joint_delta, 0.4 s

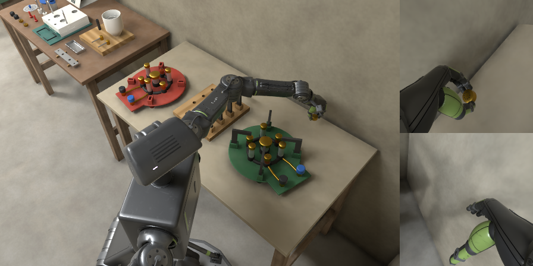R joints 62 107 -22 133 -76 83 -145, 298 -359 1154, 1 0 -100, 100 -1 1, 96, tips 15 -12 123, 21 106 124, 4 106 125, -13 107 122, -28 104 102. L joints 74 73 -83 61 69 -48 36, 519 649 893, 0 0 -100, -79 -61 -1, 22, tips 15 -27 124, 24 -64 125, 6 -65 125, -10 -42 57, -22 -41 51. Torso joints 407. Base. Camera 282 -514 2082, -17 63 -76, 98 19 -6

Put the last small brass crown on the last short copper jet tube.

R500500501500500500500500 L500501500502499500502485t502479494i498512496m499509497r499499499l500500500 B500501501
